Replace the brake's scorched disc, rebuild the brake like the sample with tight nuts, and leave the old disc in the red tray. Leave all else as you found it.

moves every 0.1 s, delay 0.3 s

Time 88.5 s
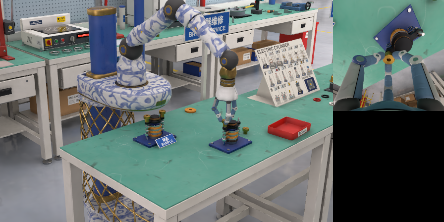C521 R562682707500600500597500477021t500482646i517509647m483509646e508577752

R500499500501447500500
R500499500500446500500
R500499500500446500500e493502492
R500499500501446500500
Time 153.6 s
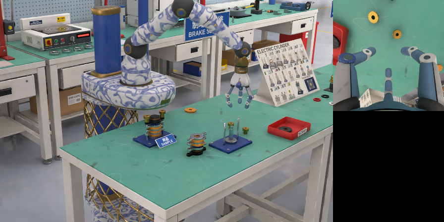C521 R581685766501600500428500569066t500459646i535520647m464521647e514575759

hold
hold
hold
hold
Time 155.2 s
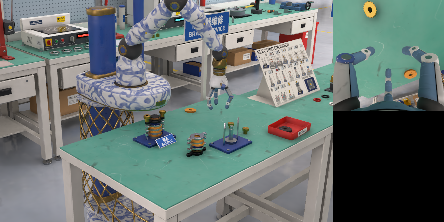C521 R558694788501600500404501529071t500456646i538522647m462522647e510569766

R465514541500478500500
R468513536500483500500
R476509527501489501500
R486505516501494501500
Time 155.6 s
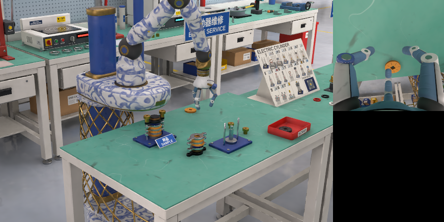C521 R541701808501600500401501487071t500456646i538522647m462522647e514567778

R493502507
R499501502500499500500
hold
hold
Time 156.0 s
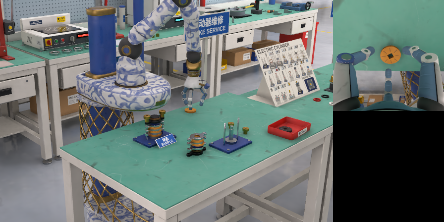C521 R534704816500600500403500476071t500456646i538522647m462522647e516567785

R497502500500503500500
R495505500500506500500
R497510500
R499513500t500503500i498499500m502499500
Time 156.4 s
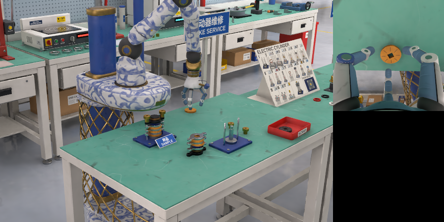C521 R533704816500600500403500477071t500456646i538522647m462522647e517568786

R500510500t500505500i496498500m504498500e506505511
R499506500i496498500m504498500
R500503500t500505500i496498500m504498500
Rt500505500i496498500m504498500
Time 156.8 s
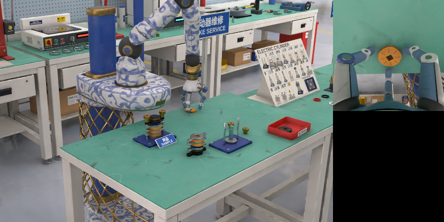C521 R532709816500600500402500480068t500459647i537521647m464521647e519570790

Rt500505500i496498500m504498500
Rt500505500i496497500m504498500
Rt500505500i496497500m504498500
Rt500500501i499500500m501500500
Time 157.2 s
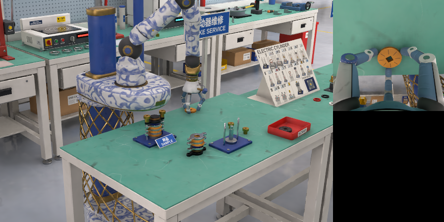C521 R532710816500600500402500480058t500465646i533519647m467519646e520570791

Rt500503499i495497499m505497499
Rt500506498i491494498m509495498
Rt500509497i487492496m513492496
hold
R500499500
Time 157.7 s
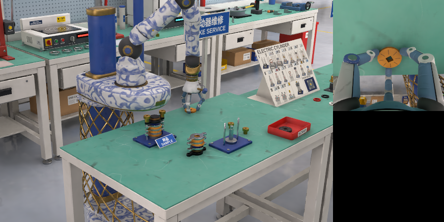C521 R532710816500600500402500480054t500468646i532518647m468518646e520570791

R500494500m512494497
R501488498500501500500i488494497
R504482489500504500500
R508479478501507500500
R513480463501512500500
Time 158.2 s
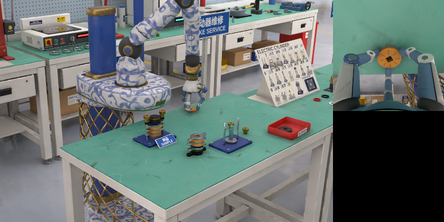C521 R533707816500600500402500481053t500468646i531518646m469518646e518569789

R517483452500517500500
R519484447500522500500
R519483447500527500500
R520483446499533500500
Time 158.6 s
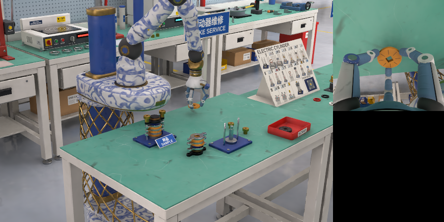C521 R538699801500600501400500499053t500468646i531518646m469518646e509564774

R520484446499537500500
R520483446500542500500
R519483446500545500500
R519483446499546500500
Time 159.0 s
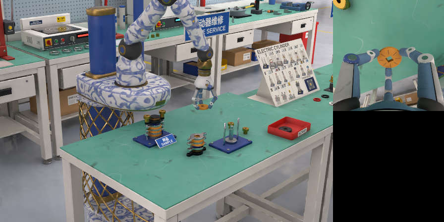C521 R547691777500600501411500546053t500468646i531518646m469518646e500563763

R520484447499545500500
R520484446499541500500
R519485445499536500500
R520488445499532500500
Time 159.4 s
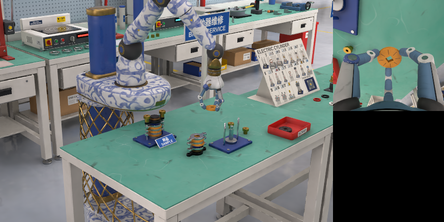C521 R556684753500600501462499593053t500468646i531518646m469518646e497564758

R519493447499526500500
R518497450499521499500
R515500458499516499500
R510503472499511500500
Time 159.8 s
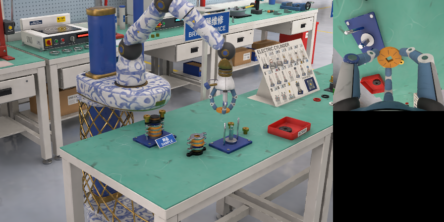C521 R564678728500600501511499599053t500468646i531518646m469518646e500571752

R506505485499507500500
R502503495
hold
hold
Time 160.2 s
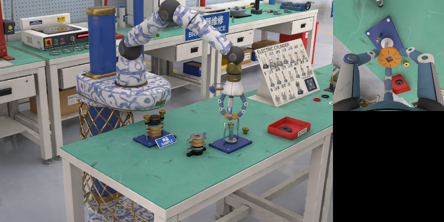C521 R569680715500600500530500595053t500468646i531518646m469518646e504578747

hold
R500504500
R500509499500499500500
R500514499
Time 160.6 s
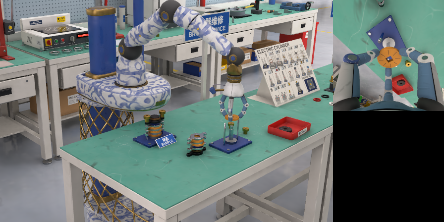C521 R569680714500600500530500595053t500468646i531518646m469518646e504578747

R500516500
R500514500
R500510500
R500505500
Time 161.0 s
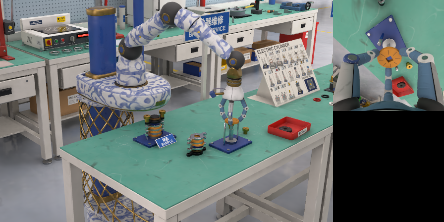C521 R569686714500600500529500596053t500468646i531518646m469518646e506581745

hold
hold
hold
R500503500
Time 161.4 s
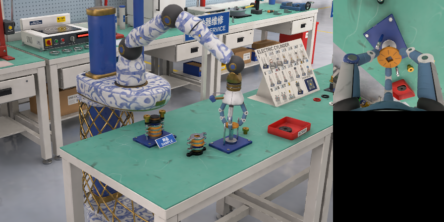C521 R569688714500600500529500596053t500468646i531518646m469518646e507582745

R500507500
R500511500
R500512500
R500513500
R500513500
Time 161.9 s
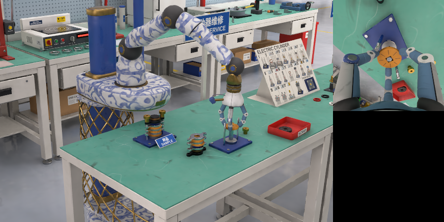C521 R569692714500600500529500596053t500468646i531518646m469518646e507584744

R500513500
R500513500
R500514500
R500513500
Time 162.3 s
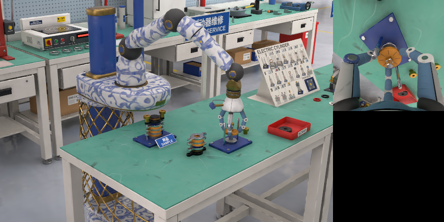C521 R569697714500600500529500596053t500468646i531518646m469518646e509587743

R499510500
R499506500
R500502500
R500501500
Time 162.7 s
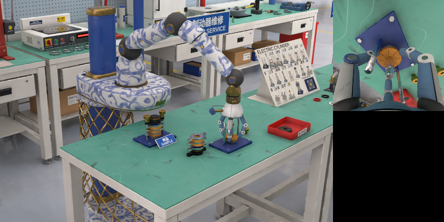C521 R569703714500600500529500596053t500468646i531518646m469518646e510591742

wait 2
Rt500506498i491495498m509496498
Rt500502499i497498499m503499499
Rt500499500i501500500m499500500
Rt500499500i501501500m499501500
Rt500498500i502501500m499501500
Rt500498500i502501500m498501500
Rt500493500i505503500m495503500
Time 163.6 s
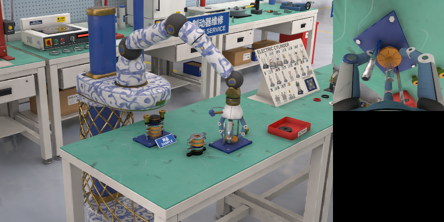C521 R569704714500600500529500596057t500466646i533519646m467519646e511591742

Rt500492500m494503500
Rt500493500m497502500
hold
R500498500
R500493500
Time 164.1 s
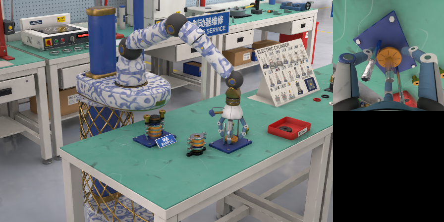C521 R569704714500600500529500596070t500458646i537521646m462522646e511591742

R500487500
R500481500
R500477500
R500475500
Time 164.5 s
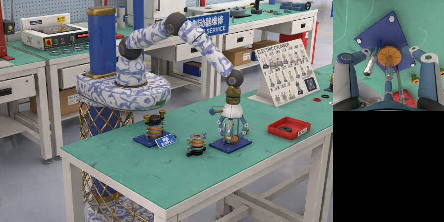C521 R569701714501600500529500596071t500457646i537522646m462522646e510589742

R500475500
R500474500
R500474500t500501500i499499500m501499500
R498475500t500503500i496497500m504498500
